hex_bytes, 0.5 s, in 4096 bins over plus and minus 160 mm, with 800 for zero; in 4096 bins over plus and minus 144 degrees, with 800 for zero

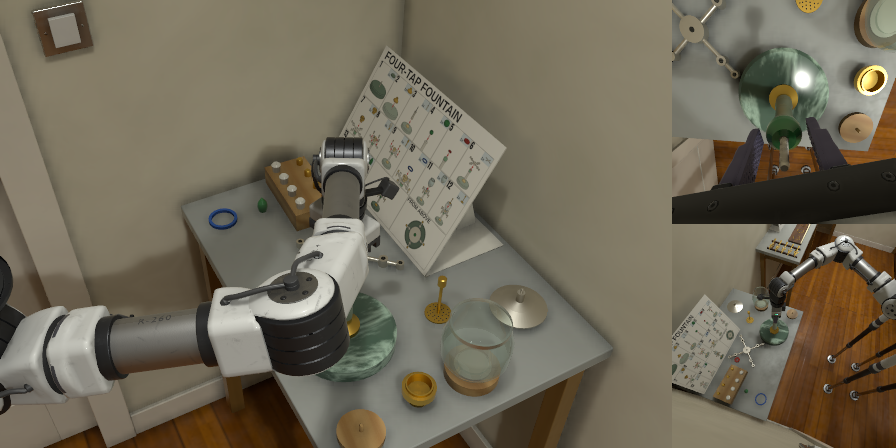R 10 878 853, 0 100 0, 72 0 -69, 50. Base. Camera 1063, 0 67 74, 100 0 0

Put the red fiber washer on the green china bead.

A6C8AC6418008008008B9800800800
